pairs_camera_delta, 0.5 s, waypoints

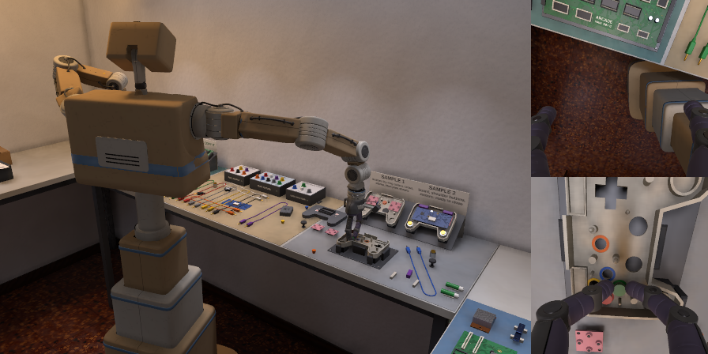R 306 206 1593, 0 94 35, -60 28 -75, 11, tips 0 -14 146, 0 14 147. L -603 -104 1982, 0 94 35, 94 12 -32, 126, tips 0 75 146, 0 -74 147. Base. Camera 793, 0 -94 -35

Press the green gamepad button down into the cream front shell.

R: position x=+0 y=+0 z=+0 rotation rx=-0.1 ry=-0.6 rz=-0.6 grip=+6 thumb thumb_x=+0 thumb_y=-3 thumb_z=+0 index index_x=+0 index_y=+2 index_z=+0 | L: position x=+0 y=+0 z=+0 | base forward=+0 left=+0 turn_left=+0.1
